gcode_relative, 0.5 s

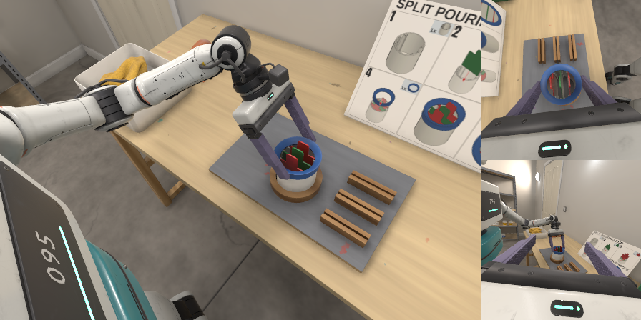R 371 -272 1163, 31 95 -7, 95 -31 1, 128. L 512 111 912, 16 -50 -85, -95 -30 -1, 100. Base. Camera 243 -159 1424, 27 53 -80, 80 -59 -12

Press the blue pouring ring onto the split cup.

T2 G91 G1 X-0.7 Y0.0 Z22.5 A0.0 B0.0 C0.0 S90.3
